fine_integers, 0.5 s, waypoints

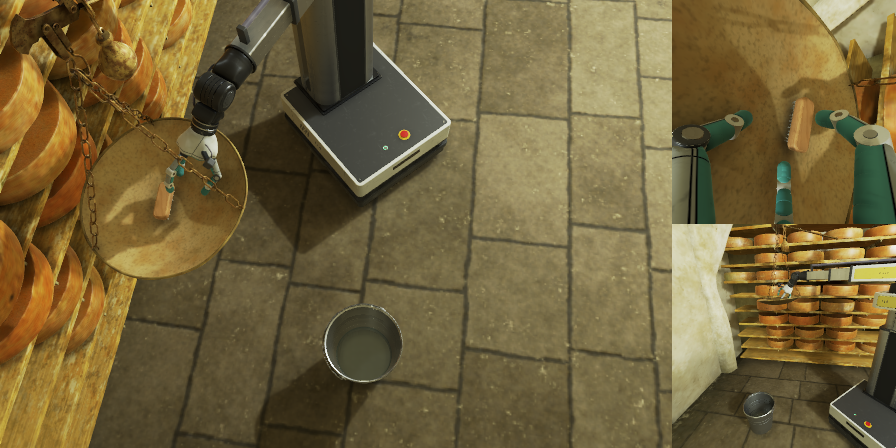R 363 -812 1105, 17 -66 -74, -75 -57 33, 80, tips 0 -48 146, 41 24 147, -42 24 147. Camera 1155 -863 2384, -35 20 -92, 60 80 -5
36340,-81192,110536,22906,-9705,5926,8003,0,-4805,14615,4150,2407,14653,-4153,2411,14653

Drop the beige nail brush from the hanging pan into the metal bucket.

33516,-86645,108881,23313,-10499,4073,8043,0,-4806,14610,4184,2417,14655,-4187,2419,14655
